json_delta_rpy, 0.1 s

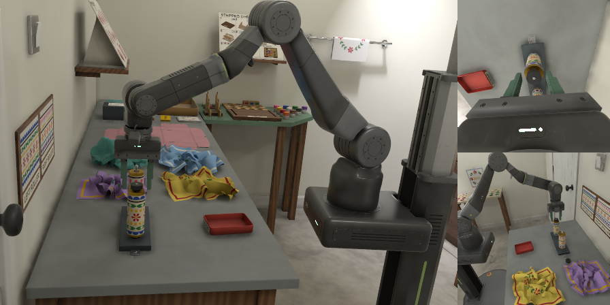R 667 114 164, 0 0 -100, 99 11 0, 50. Base. Camera 530 1231 592, -8 -96 -28, -100 6 8

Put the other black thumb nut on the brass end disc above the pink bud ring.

{"arm": {"position": {"x": 1.6, "y": -6.3, "z": 10.2}, "rotation": {"roll": -0.1, "pitch": 0.1, "yaw": 0.9}}}
